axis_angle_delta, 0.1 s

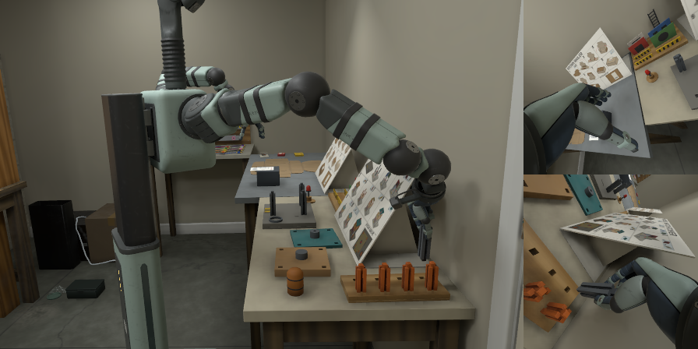R 436 -581 931, 23 -12 -97, 48 88 0, 11, tips 13 19 105, 14 47 106, 6 37 59, -8 34 53. L 422 252 1073, 0 0 -100, -100 0 0, 81, tips 13 10 103, 18 -89 104, 3 -89 105, -11 -90 102. Base. Camera -286 -1161 1267, 46 86 -22, 88 -47 -4

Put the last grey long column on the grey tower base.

right position: -0.1 -0.1 5.2; rotation: -0.99 0.04 0.16 0.3; gripper: 0.0; thumb: 0.0 0.4 -0.1; index: 0.0 -0.3 0.0; middle: 0.0 0.0 0.0; ring: 0.0 0.0 0.0
left position: 0.0 0.0 0.0; rotation: -1.00 -0.04 0.01 0.1
base: 0.0 0.0 0.0
